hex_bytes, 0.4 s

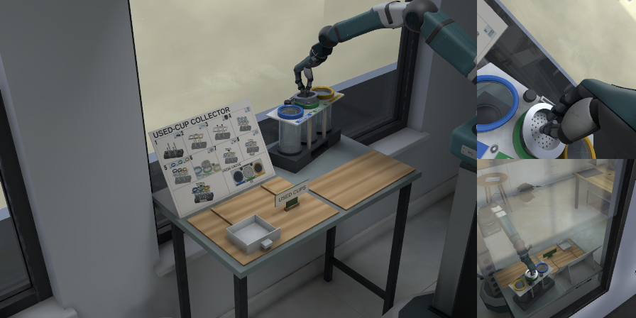R 226 814 1924, 8 99 -8, -68 11 72, 5, tips 15 34 124, 21 53 125, 4 54 125. Base. Camera 1077, -1 50 87, 100 3 0

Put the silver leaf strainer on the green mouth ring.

8027EF8207888137F8FFF800800800800800800800800800800800800
